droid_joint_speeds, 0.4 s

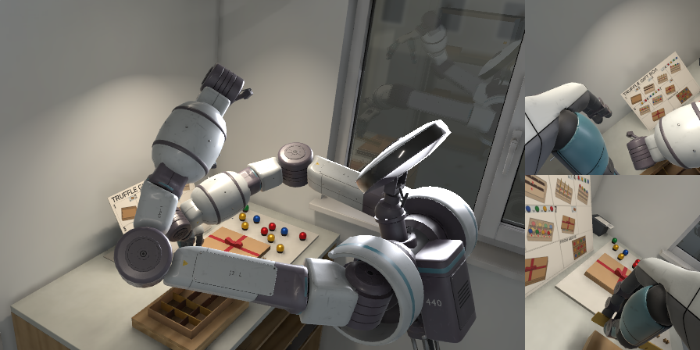R joints 119 2 -110 78 -104 110 -31, 755 66 982, 6 -12 -99, 24 -96 13, 0, tips 21 49 152, 33 67 154, 9 67 154. L joints 122 45 -49 111 78 -115 56, 620 192 1435, 0 0 -100, -100 0 0, 119, tips 21 14 152, 30 -130 154, 6 -130 154. Torso joints 477. Base. Camera -295 1077 1971, 55 -72 -42, -77 -63 7

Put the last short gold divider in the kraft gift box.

[-0.01, -0.17, 0.02, -0.23, 0.52, 0.18, 0.57, 1.00, 0.000, 0.000, 0.000, 0.000, 0.000, 0.000, 0.000, 0.000, 0.000, 0.01, 0.00, 0.00, 0.00, 0.00, 0.00, 0.00, 0.00, 0.000, 0.000, 0.000, 0.000, 0.000, 0.000, 0.000, 0.000, 0.000, -0.003, 0.000, 0.000, 0.000]
